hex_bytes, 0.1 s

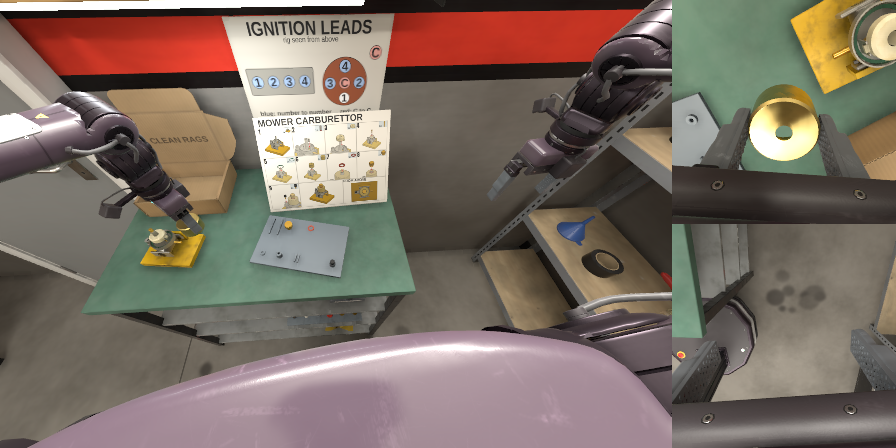R 404 364 343, 0 100 0, 98 0 18, 110. L -387 480 339, 1 100 0, -82 1 58, 55. Base. Camera 631, 0 82 57, 100 0 0

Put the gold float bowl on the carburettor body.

8008008008008008000008A28D67E0800800800969800800800
